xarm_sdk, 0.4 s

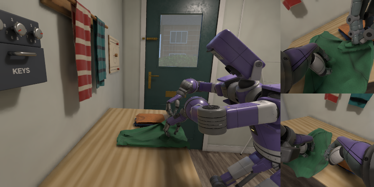R 444 -149 109, -5 34 -94, 99 14 0, 0, tips 15 49 120, 23 54 124, 3 55 124, -13 52 121. L 467 -45 31, 2 -13 -99, -99 -13 0, 28, tips 15 -26 124, 21 -68 125, 4 -68 125, -13 -69 122. Base. Camera 615 787 449, 5 -98 -21, -100 -6 2
right.set_servo_cartesian([444.5, -149.3, 108.8, 179.9, -20.2, 98.1])
right.set_gripper_position(0)
right.move_thumb(15.4, 48.9, 120.1)
right.move_index(22.7, 54.0, 124.3)
right.move_middle(3.2, 55.4, 123.8)
right.move_ring(-12.8, 51.6, 121.4)
left.set_servo_cartesian([467.2, -45.2, 30.5, -179.8, -7.8, -82.8])
left.set_gripper_position(244)
left.move_thumb(14.9, -25.6, 124.1)
left.move_index(21.0, -68.2, 125.3)
left.move_middle(3.9, -68.1, 125.3)
left.move_ring(-12.6, -68.7, 121.7)
base.move(0.0, 0.0, 0.0)

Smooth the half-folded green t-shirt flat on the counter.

right.set_servo_cartesian([444.5, -149.4, 108.9, 179.9, -20.1, 98.1])
right.move_thumb(18.6, 64.7, 111.9)
right.move_index(20.3, 42.2, 118.3)
right.move_middle(4.2, 49.5, 121.2)
right.move_ring(-12.8, 51.5, 121.4)
left.set_servo_cartesian([467.6, -41.1, 55.1, -179.8, -7.8, -83.3])
left.move_thumb(15.0, -25.4, 124.1)
left.move_index(21.0, -68.3, 125.3)
left.move_middle(3.7, -68.0, 125.1)
left.move_ring(-12.5, -68.4, 121.7)
